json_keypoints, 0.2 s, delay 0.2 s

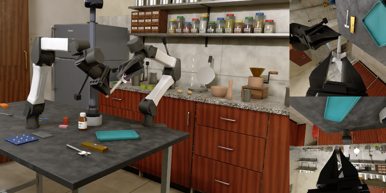R 285 51 211, -37 72 -59, -82 -56 -16, 11. L 219 117 271, 77 -43 -47, -12 62 -78, 32. Camera 1540 -62 412, -96 22 -16, 21 98 4
{"right": {"points": [329.3, -35.0, 282.2, 297.0, 59.4, 213.8, 272.0, 42.4, 209.0]}, "left": {"points": [126.1, 169.2, 327.3, 215.3, 133.4, 250.8, 221.8, 101.0, 291.3]}}

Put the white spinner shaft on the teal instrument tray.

{"right": {"points": [329.3, -34.5, 282.6, 294.9, 58.6, 214.0, 273.9, 44.4, 210.1]}, "left": {"points": [132.3, 195.8, 306.6, 229.8, 140.3, 257.8, 206.6, 103.3, 276.6]}}
